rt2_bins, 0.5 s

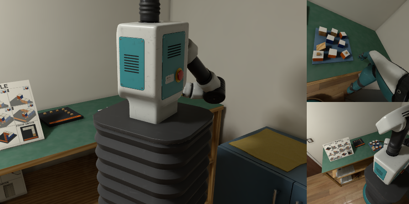R 278 -387 134, 3 2 -100, 54 -84 0, 96, tips 15 -12 123, 23 106 124, 6 106 125, -10 40 66, -21 39 60. Base. Camera -545 803 639, 51 -80 -32, -84 -54 1

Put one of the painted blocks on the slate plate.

0 128 127 128 128 128 128 0 128 128 128 128 128 128 128 128 128 128 128 128 128 128 128 139 53 184
